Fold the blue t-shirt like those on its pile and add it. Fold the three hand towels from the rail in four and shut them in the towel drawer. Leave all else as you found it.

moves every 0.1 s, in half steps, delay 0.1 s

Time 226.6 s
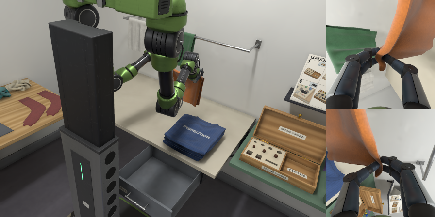C532 R567659618549544575524410537002t500489643i512507646m488508646e517651506 L520659649549544575475590463001t500510643i512492645m488493645e439651559

B507566499
B507566500
B507564500
B506561499
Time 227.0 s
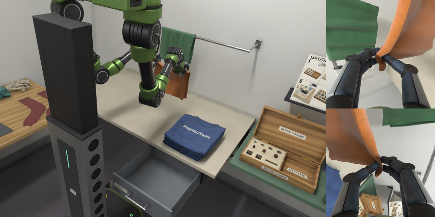C532 R546659636549544575524410537002t500489643i512507646m488508646e496651524 L498659667549544575475590463001t500510643i512492645m488493645e417651577

B506557499
B506552499
B505545500
R504500495 B504538500
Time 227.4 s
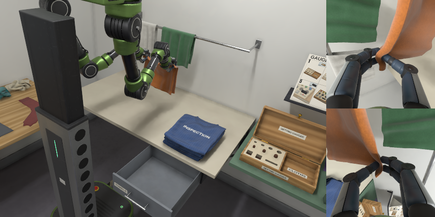C532 R527658652549544575524410537002t500489643i512507646m488508646e476651540 L479659683549544575476590463001t500510643i512492645m488493645e398651593

B503530500
B503521500
B501512500
hold
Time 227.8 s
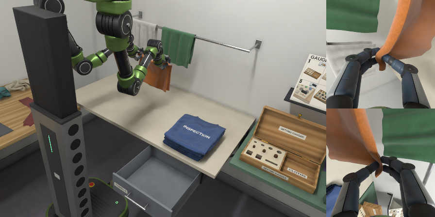C532 R518659659549544575524410537002t500489643i512507646m488508646e466651549 L470659690549544575476590463001t500510643i512492645m488493645e388651601

hold
hold
hold
hold
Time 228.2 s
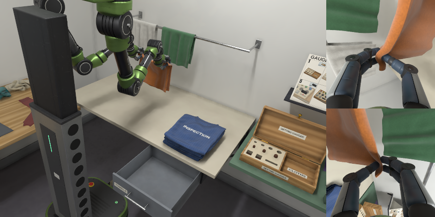C532 R518659658549544575525410537002t500489643i512507646m488508646e465651549 L471659690549544575475590464001t500510643i512492645m488493645e387651602

hold
hold
hold
hold
